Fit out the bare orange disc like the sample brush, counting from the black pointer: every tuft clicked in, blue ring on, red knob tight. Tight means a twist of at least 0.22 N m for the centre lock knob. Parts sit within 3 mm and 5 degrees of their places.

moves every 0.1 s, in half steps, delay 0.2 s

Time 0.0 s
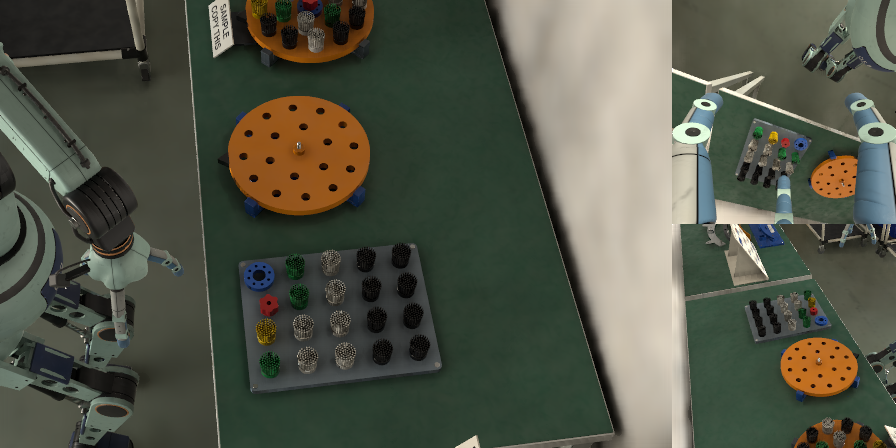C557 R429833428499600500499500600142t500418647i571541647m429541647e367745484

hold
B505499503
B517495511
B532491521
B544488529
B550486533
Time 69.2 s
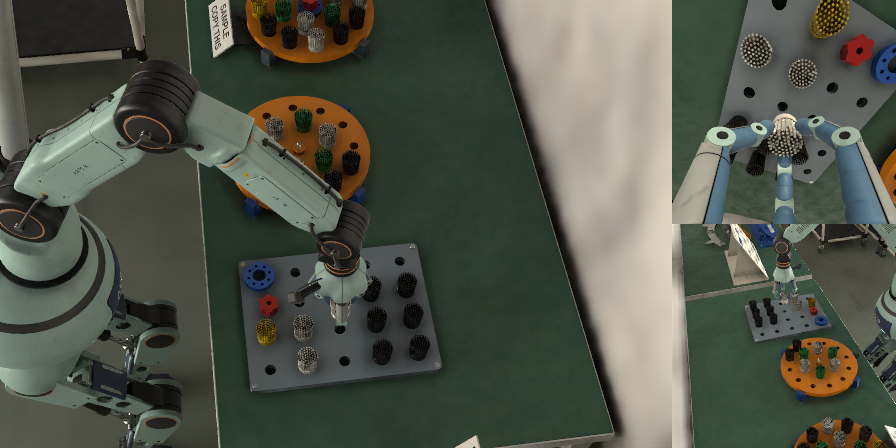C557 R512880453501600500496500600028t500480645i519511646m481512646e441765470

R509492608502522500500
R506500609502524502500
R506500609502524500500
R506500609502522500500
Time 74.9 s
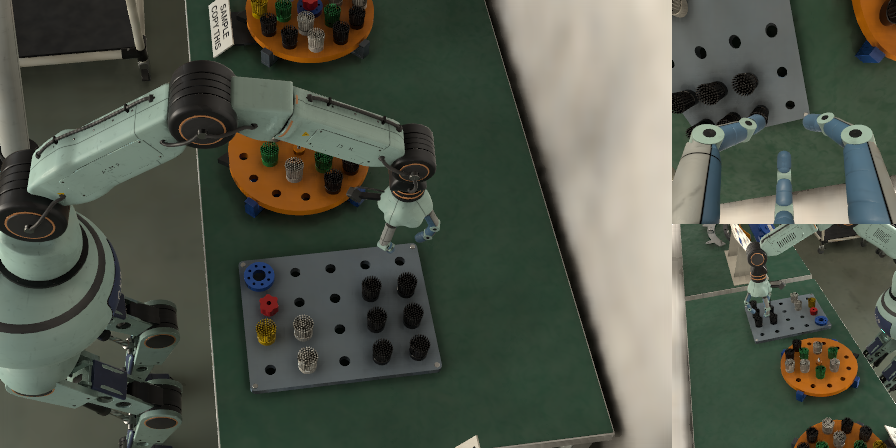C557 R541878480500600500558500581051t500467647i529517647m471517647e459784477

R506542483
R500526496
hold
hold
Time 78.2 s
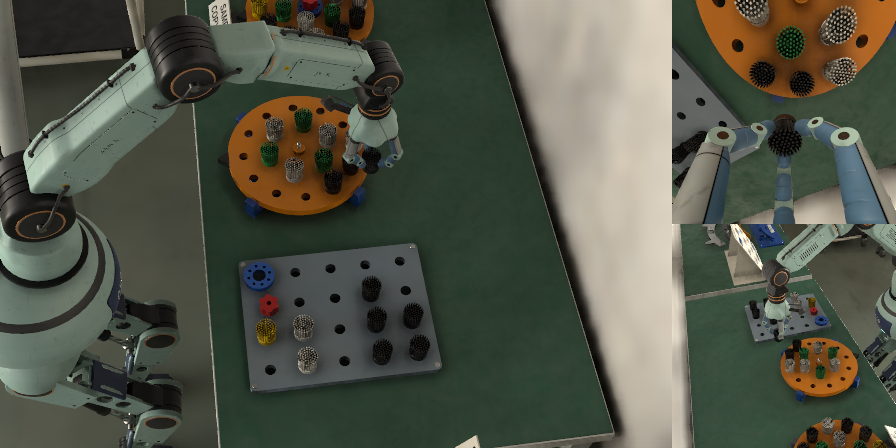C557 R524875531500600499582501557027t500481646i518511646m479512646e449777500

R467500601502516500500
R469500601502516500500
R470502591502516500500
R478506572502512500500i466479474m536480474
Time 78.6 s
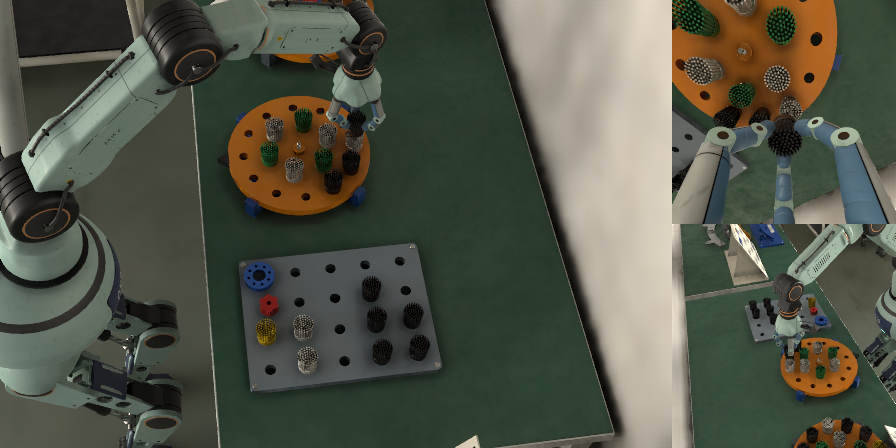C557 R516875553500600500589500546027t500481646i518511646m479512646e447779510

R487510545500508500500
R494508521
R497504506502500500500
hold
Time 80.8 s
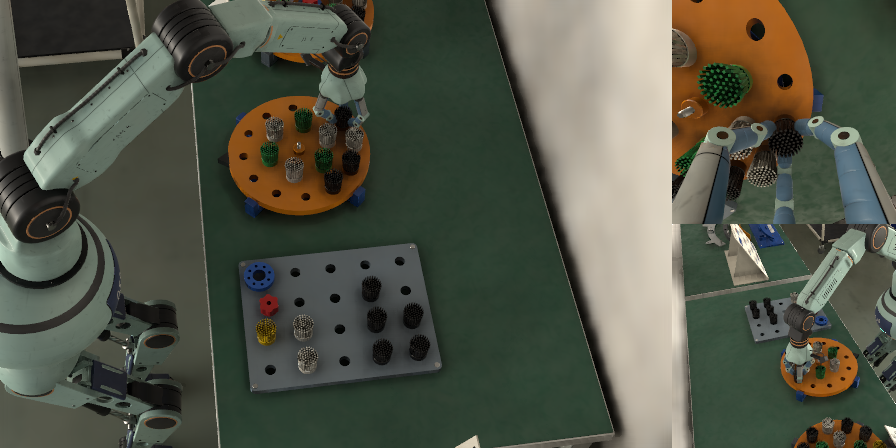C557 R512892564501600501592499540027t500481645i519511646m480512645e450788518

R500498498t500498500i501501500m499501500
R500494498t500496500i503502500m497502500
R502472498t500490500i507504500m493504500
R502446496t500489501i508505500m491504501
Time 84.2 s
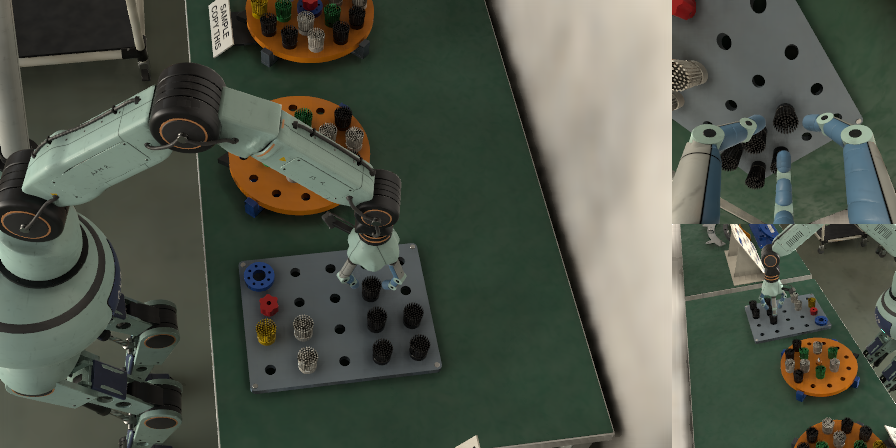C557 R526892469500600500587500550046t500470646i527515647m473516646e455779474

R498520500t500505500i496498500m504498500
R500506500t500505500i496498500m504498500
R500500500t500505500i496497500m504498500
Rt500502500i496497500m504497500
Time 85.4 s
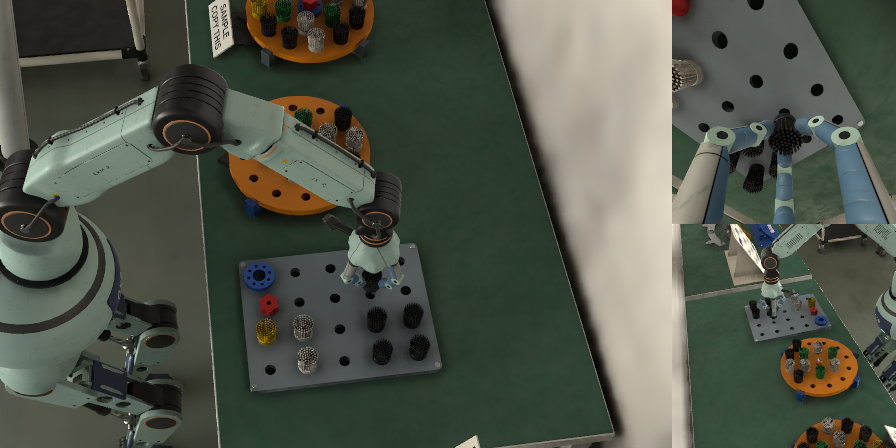C557 R526885470500600500586500551028t500480645i520511646m481512646e451773475

R478470590500476500500
R475490600500474502500
R475500602500472502500
R475500602502472500500
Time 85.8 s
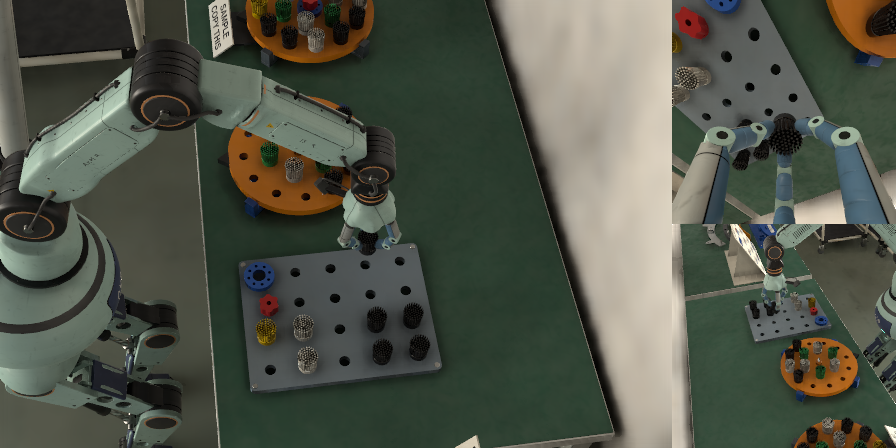C557 R522875486501600500577500564028t500480645i520511646m481512646e445768482

R475500602502472500500
R475500602502472500500
R475500602502472500500
R475500602500472500500
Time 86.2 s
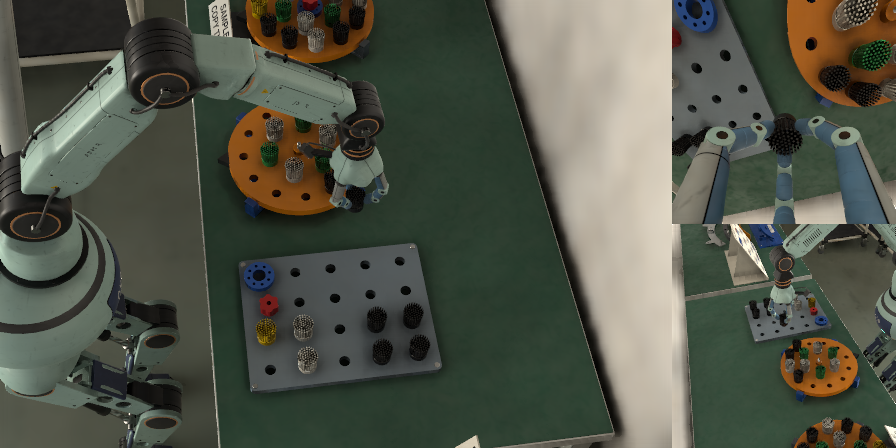C557 R517874509500600500562500579028t500480645i520511646m481512646e442767491

R475500602500472500500
R475500602502472502500
R475500602502472502500
R477500604502472500500
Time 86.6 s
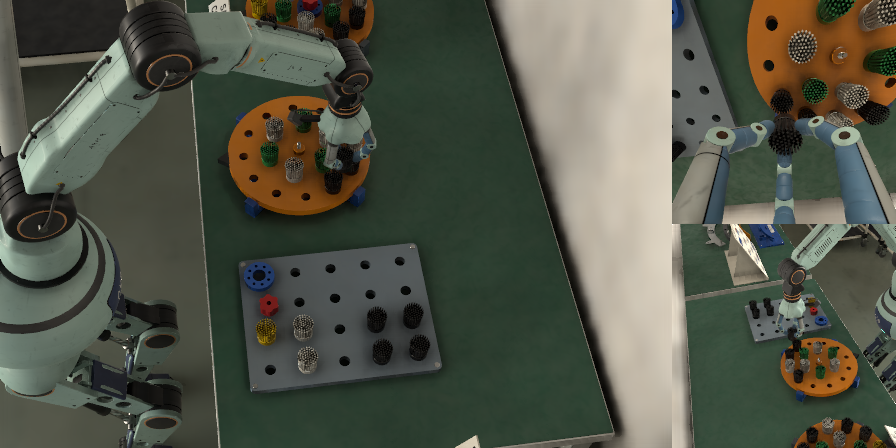C557 R511875531500600499544500590028t500480645i520511646m481512646e441769500

R477500604502472500500
R475500602500472500500
R475500600500472500500
R478502590502474500500
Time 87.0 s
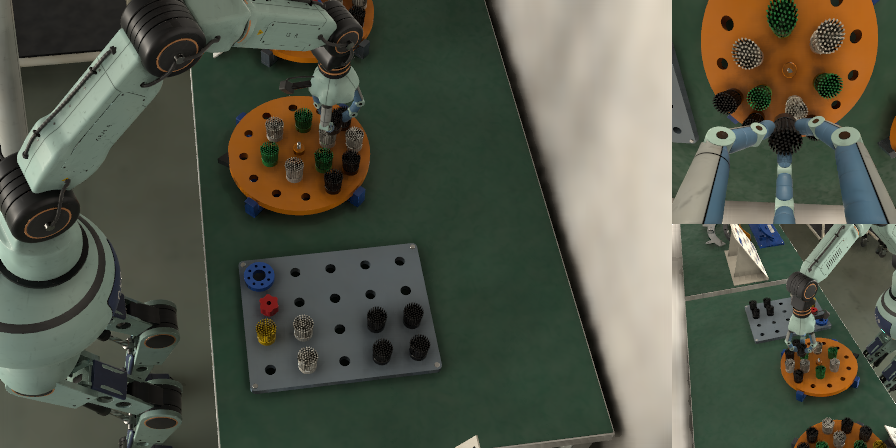C557 R506875554500600500523500597028t500480645i520511646m481512646e441773510

R485508569502482500500
R489510545502488500500
R493508523
hold
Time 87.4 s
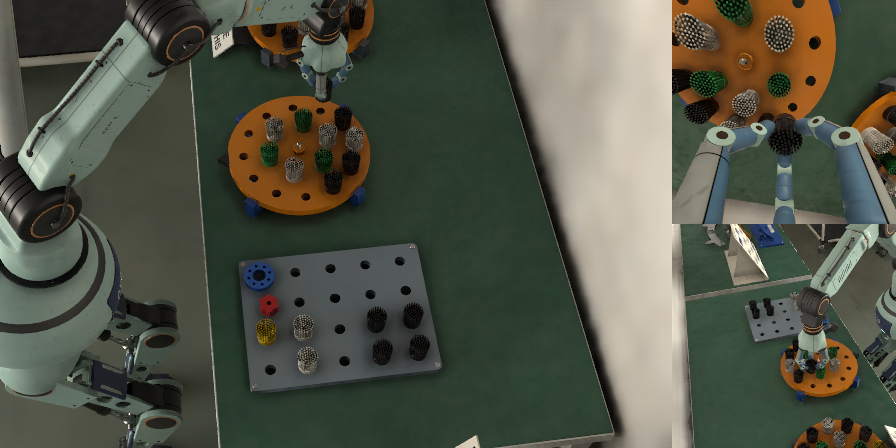C557 R501876572500600499507501600028t500480645i520511646m481512646e441779518

hold
Rt500526484i465481473
hold
hold
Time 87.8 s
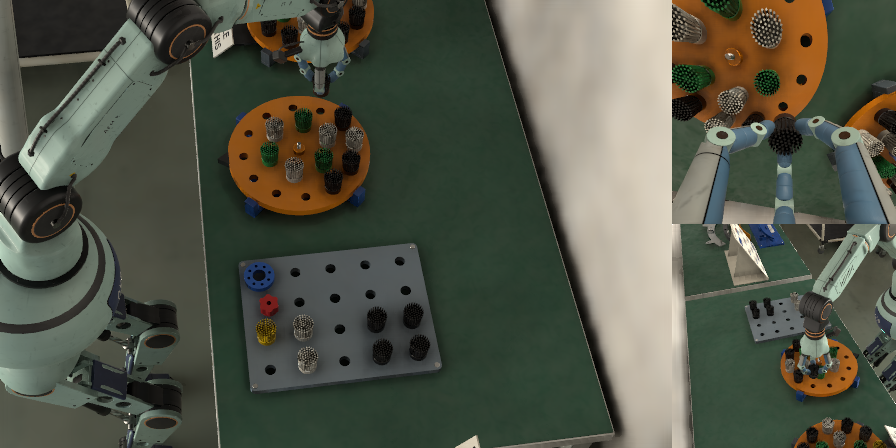C557 R501876574500600500506500600028t500480645i520511646m481512646e441779519

R500526496
R501550494
R500554496
R500544500500500498500
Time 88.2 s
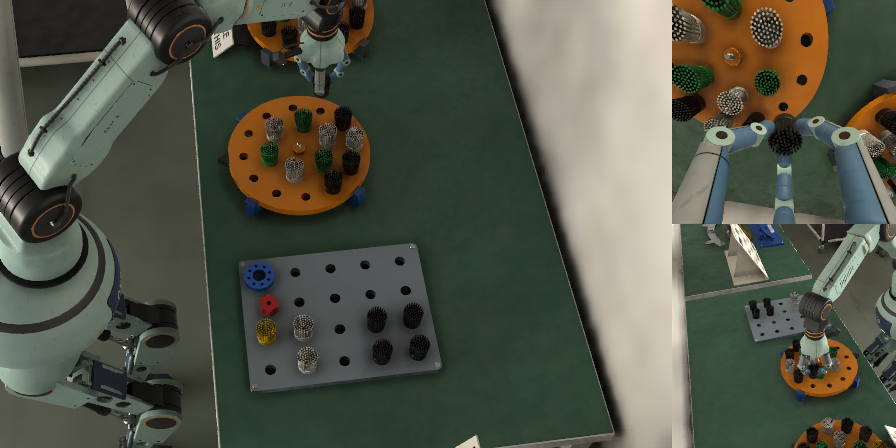C557 R501880573499600500506500600028t500480645i519511646m480512646e442781519

R500534500
R500524500
R500522500
R500524500
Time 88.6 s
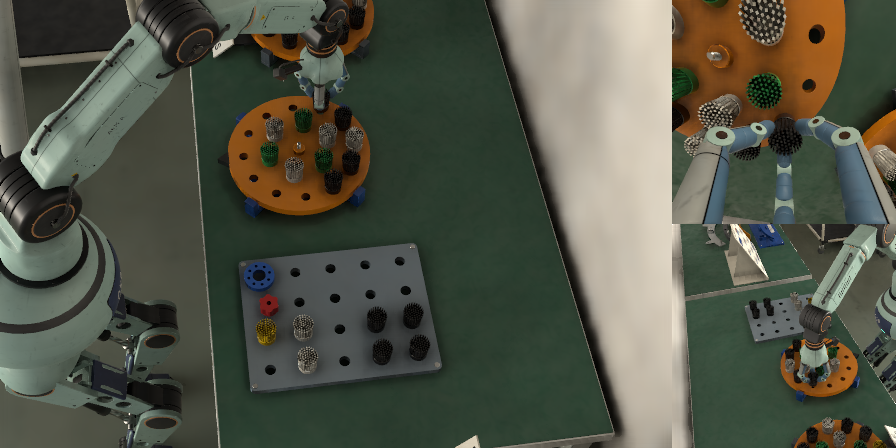C557 R501889573500600500506500600028t500480645i519511646m480512646e444784521

R500524500
R500522498
R500524498i467481475m534480475
hold
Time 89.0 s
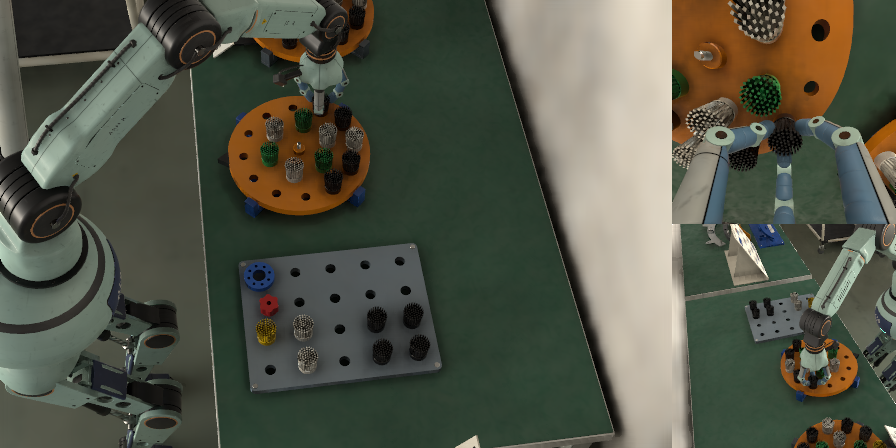C557 R501892573501600501506499600027t500480645i519511645m481512645e445785521

hold
R502510500t500514494i481489491m518489491
R500500500t500499500i499500500m500499500
R500498500t500498500i501501500m498501500
R502494498t500496500i503502500m497502500
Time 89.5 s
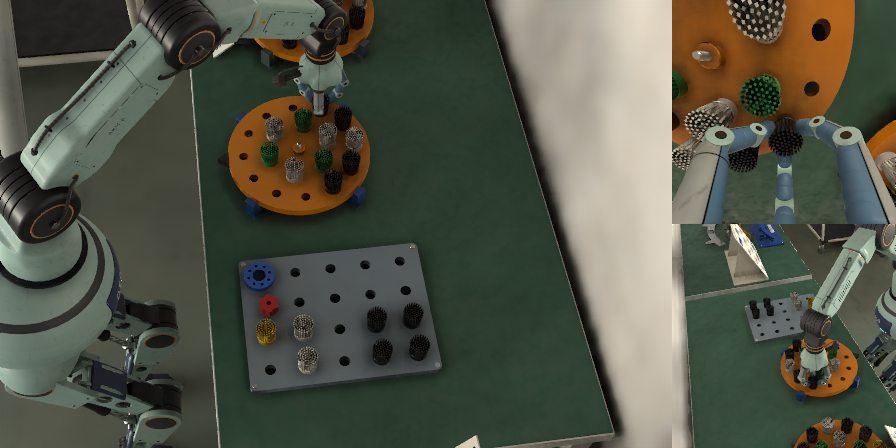C557 R501892573500600500506500600028t500480645i520511645m481512645e445785521

R500470498t500492500i506504500m494503500
R501444494t500490501i507504500m493503500
R497434470t500493501i506504500
R496440441500504500500t500496501i503501501m497501501
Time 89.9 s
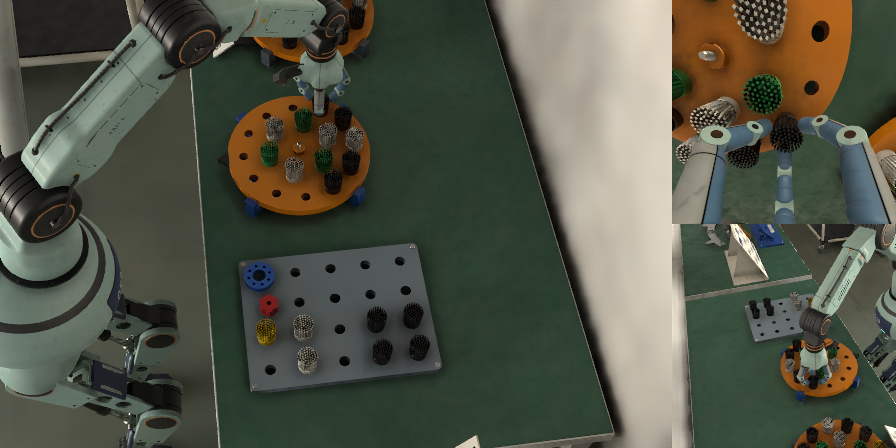C557 R501888573500600500506500600040t500473645i525515646m476515646e443782520

R495466415500506500500
R495490399498506502500
R495500393498508502500i499500500
R495500395500508500500
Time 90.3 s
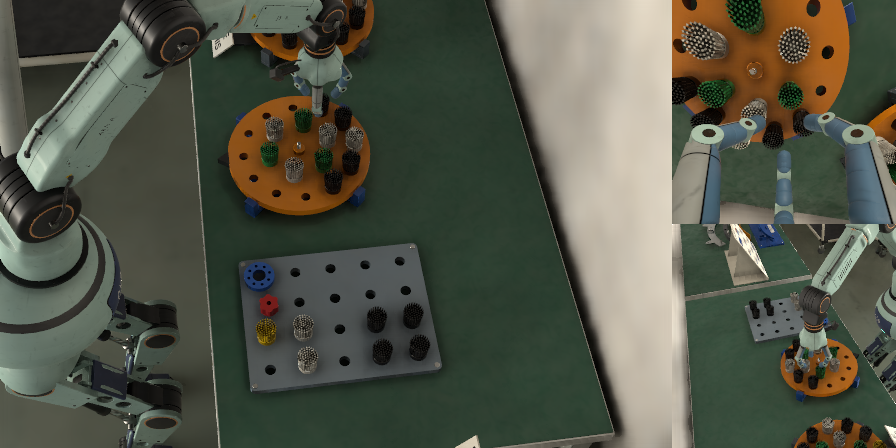C557 R500878558501600500509499600050t500468646i529517647m471516647e439771509

R493500393500508500500
R493500393498508500500
R493500393498506502500
R495500395498506502500
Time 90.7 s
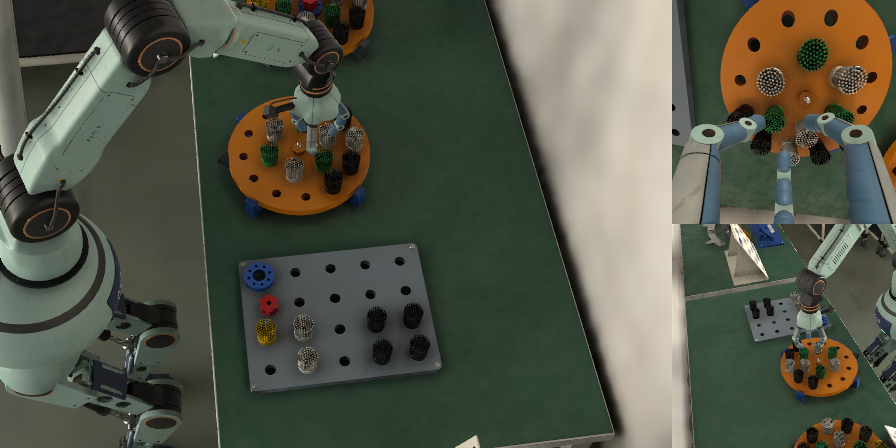C557 R499878534500600501515499599050t500467646i529517647m471516647e435763497

R495500395498508500500
R495500393498508500500
R495500395498508500500
R495500395498508500500
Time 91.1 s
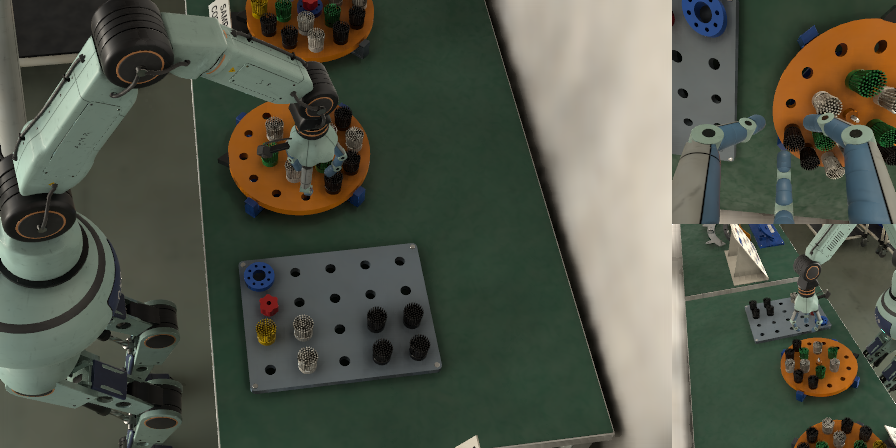C557 R498878511500600501520499598050t500467646i529517647m471516647e432759488

R495502395498506500500
R495500395498506500500
R495500395498508500500
R495500393498508500500
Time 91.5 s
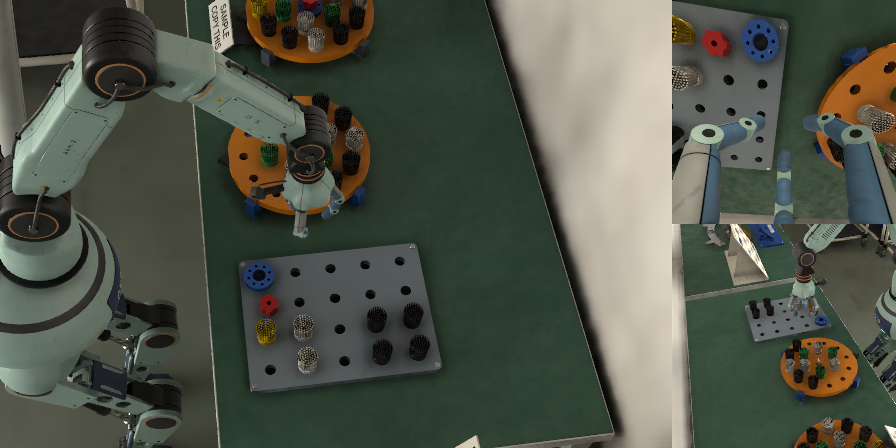C557 R497878487500600501525499597050t500467646i529517647m471516647e430757480

R495500393498508502500
R495504397498508502500
R496520405498506500500
R497538419498506500500
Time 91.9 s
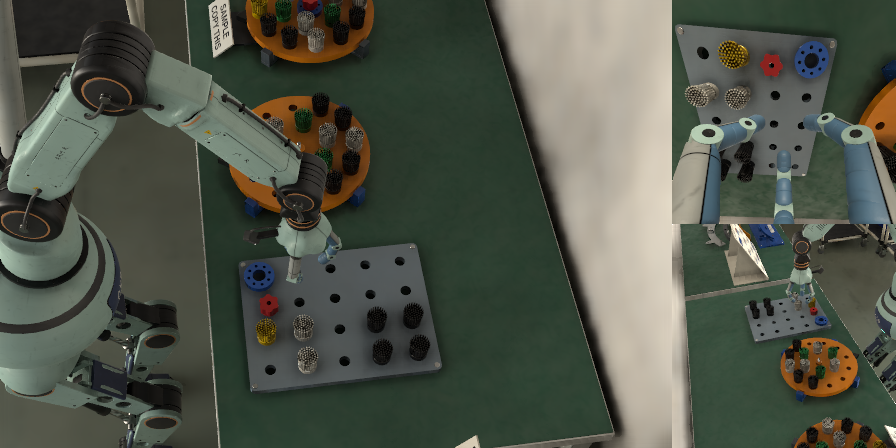C557 R496878463500600501531499595050t500467646i529517647m471516647e430757472

R499546450
R500546478
R501528494
hold
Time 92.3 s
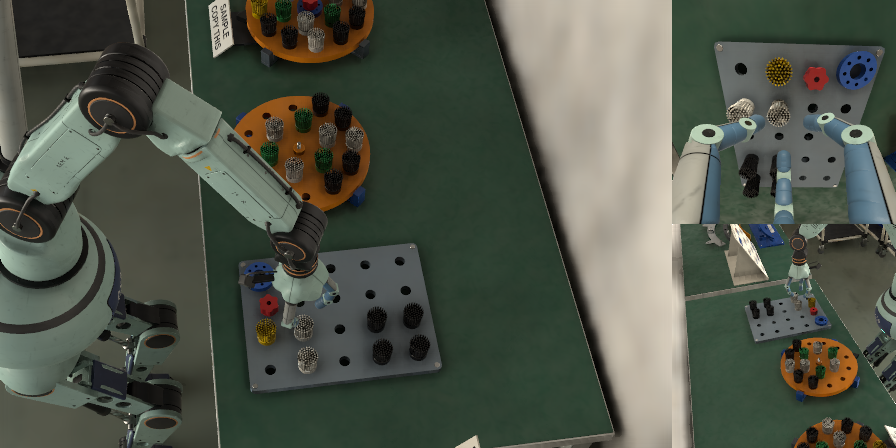C557 R495886449500600501534499594050t500467646i529517647m471516647e436761467

hold
hold
hold
R504528498t500504500i496497500m505498500
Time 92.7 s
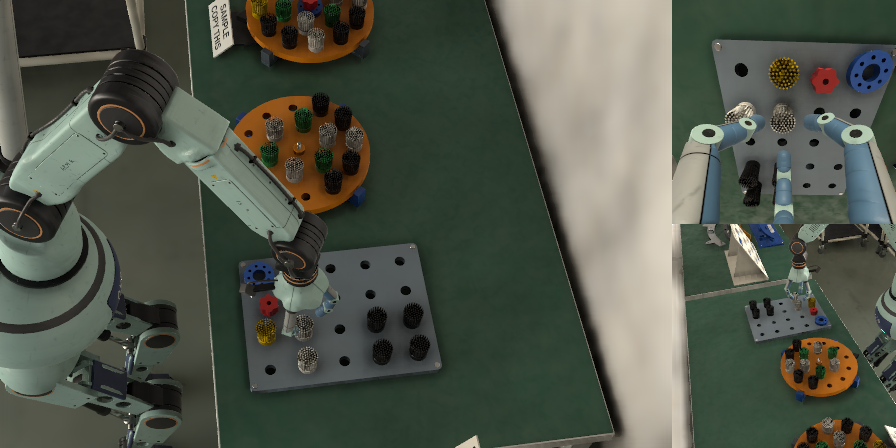C557 R495888448500600500534500594050t500467646i529517647m471516647e436762467

R506554499
R506554499t500504500i496497500m505497500
R502540500t500504500i496498500m504497500
R500522500t500504500i496498500m504497500
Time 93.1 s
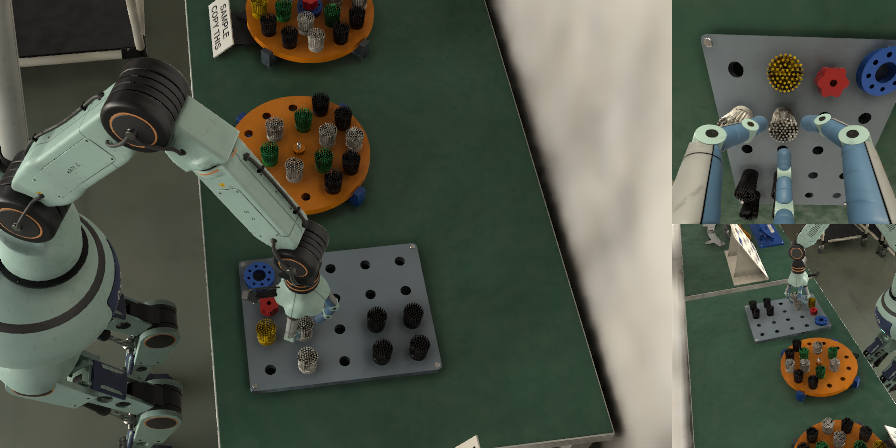C557 R496897448499600500534500594041t500471646i525514647m476514647e442766465

Rt500504500i496498500m504497500
Rt500504500i496498500m505497500
Rt500504500i496497500m501500500
Rt500510496i486492494m514492493
R500494500t500521489i473485483m527484482
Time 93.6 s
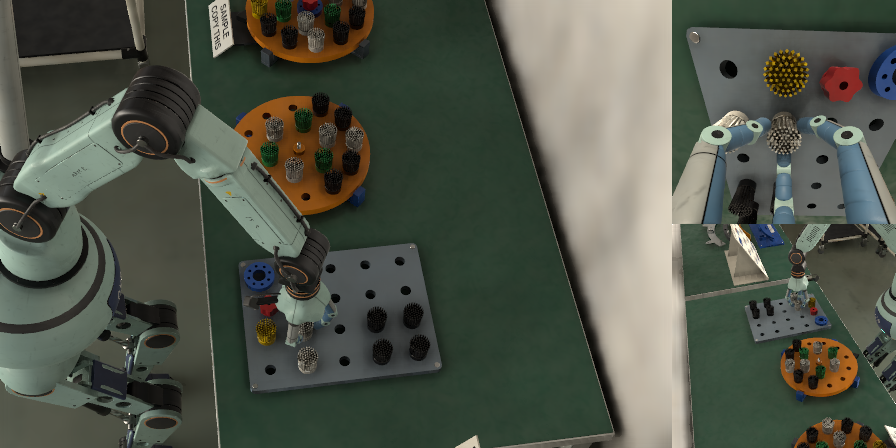C557 R496900448500600500534500594033t500475647i522512647m480512647e444768465

R500472500t500525486i469482477m532481477
R498444502t500519491i475485484m526485484
R498420504m527486484
R499410510t500519491i477485486
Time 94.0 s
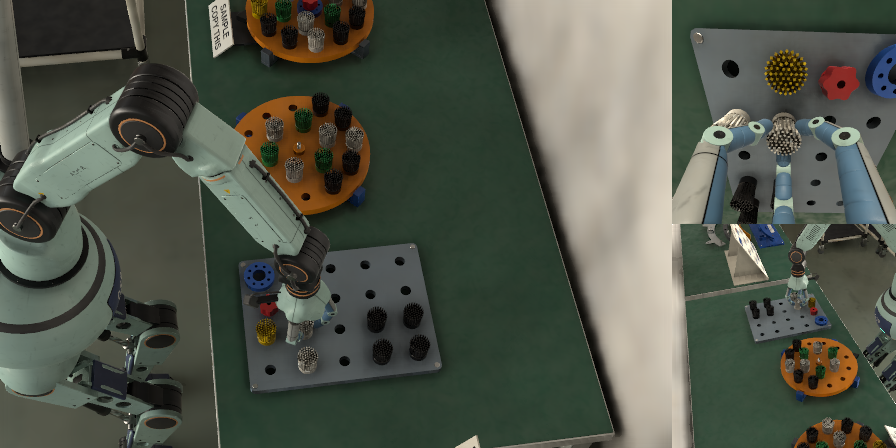C557 R496895448500600500534500594028t500478645i518512645m480510646e440764466

R498420536500498500500t500522488i474483482m530485480
R495440568500496500500t500524487i471481479m533483477
R492468590500496502500t500527484i468479475m536481473
R491490600502494502500
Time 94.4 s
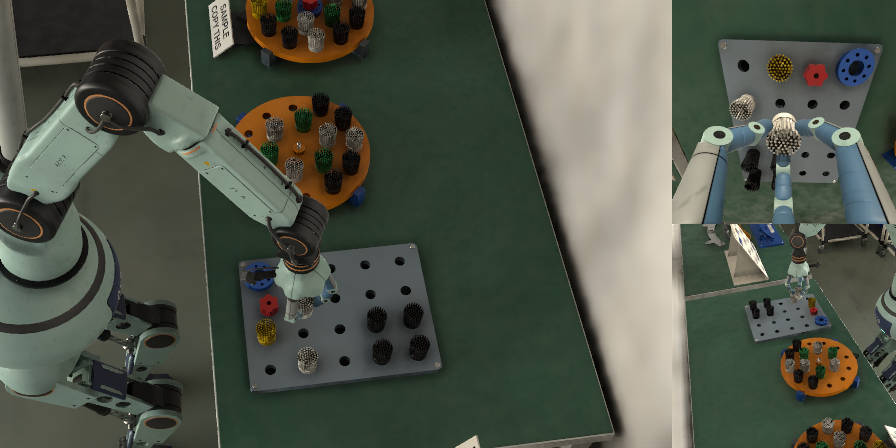C557 R495877454501600500533500594028t500478645i518512645m480510646e429757471

R493500602502494500500
R493500602502494500500t500526485
R491500604502494500500
R491500604502494500500
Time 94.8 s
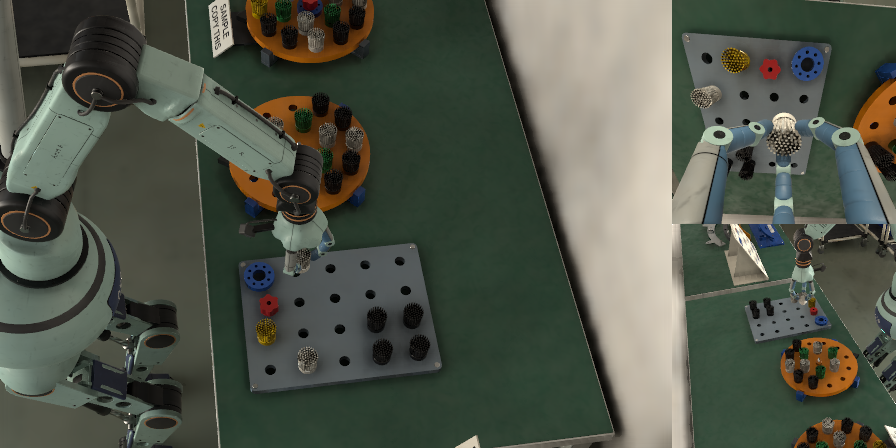C557 R494875475500600499529501596028t500478645i518512645m481510646e426755478

R493500602502494500500
R493502604502496500500
R493502602502496500500
R493500602502494500500
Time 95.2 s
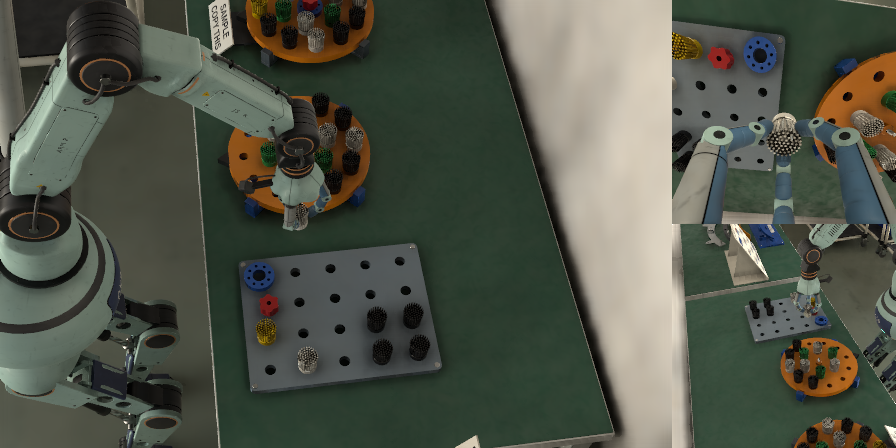C557 R492874499500600499525501597028t500478645i518512645m481510646e426755485

R493500604502494500500
R493500604502494500500
R493500604502494502500m536482473
R493500604502494500500
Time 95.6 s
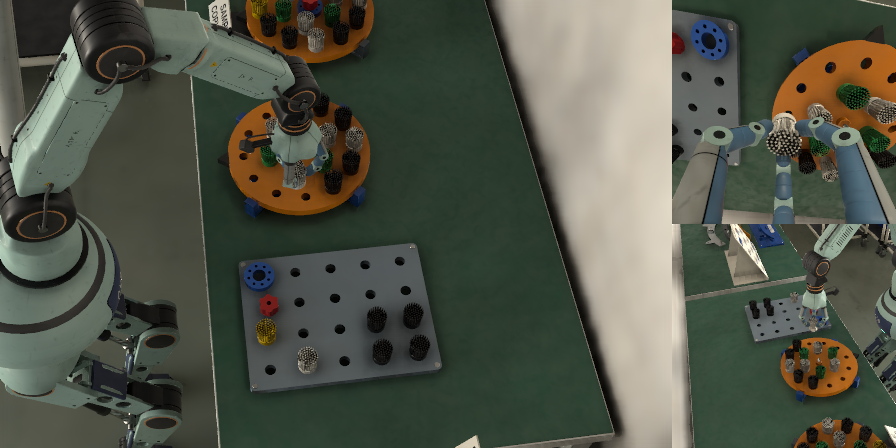C557 R491874521501600499521501598028t500478645i518512645m481510646e428758493

R493500602502494500500
R493500604502494500500
R493500604502494500500
R493500602502494500500t500523487i471480479m533484477
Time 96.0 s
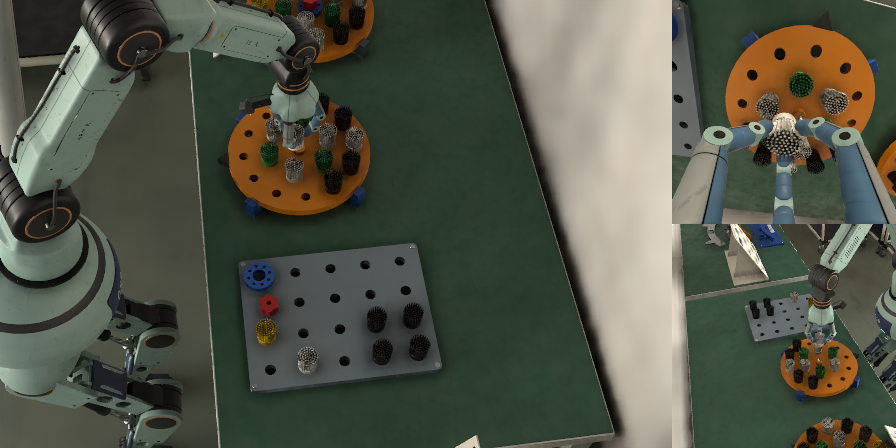C557 R489874544500600499517501599028t500478645i519512645m481511646e431762503

R494500598502496500500t500526485i468478475m536482473
R494502590502496500500t500521489i474481482m531485480
R497506570502496500500
R497512546t500520490i475482483m529486482
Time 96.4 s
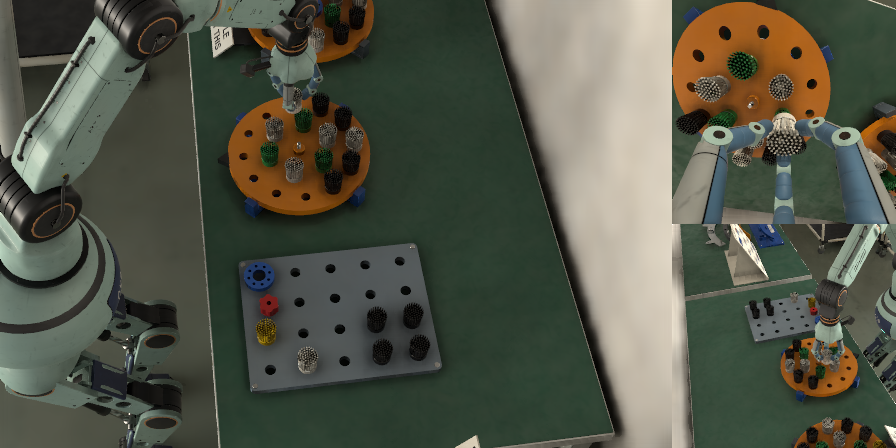C557 R487875567500600499513501599028t500478645i519512645m481511646e433769514

R498508520t500518491i477484485m527488484
hold
R500500500
hold
